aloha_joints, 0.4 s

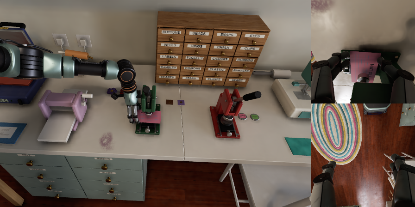R joints 57 0 58 0 -115 -90, 657 -237 322, 0 0 -100, 0 100 0, 126, tips 0 -75 146, 12 74 147, -12 74 147. L joints 0 50 66 56 -68 -110, 414 597 57, 14 -2 -99, 1 100 -2, 65, tips 0 42 145, 12 -41 147, -12 -41 146. Torso joints 849. Camera 505 -22 749, -1 71 -71, 100 4 3
[0.007, 0.864, 1.153, 0.971, -1.180, -1.927, 0.52, 0.000, 0.042, 0.145, 0.012, -0.041, 0.147, -0.012, -0.041, 0.146, 0.999, 0.000, 1.015, -0.001, -2.014, -1.571, 1.00, 0.000, -0.075, 0.146, 0.012, 0.074, 0.147, -0.012, 0.074, 0.147, 0.849]

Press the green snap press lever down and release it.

[-0.312, 1.116, 1.454, 1.137, -1.054, -1.688, 0.52, 0.000, 0.042, 0.145, 0.012, -0.040, 0.147, -0.012, -0.041, 0.146, 0.999, 0.001, 1.015, 0.000, -2.014, -1.572, 1.00, 0.000, -0.075, 0.146, 0.012, 0.074, 0.147, -0.012, 0.074, 0.147, 0.849]
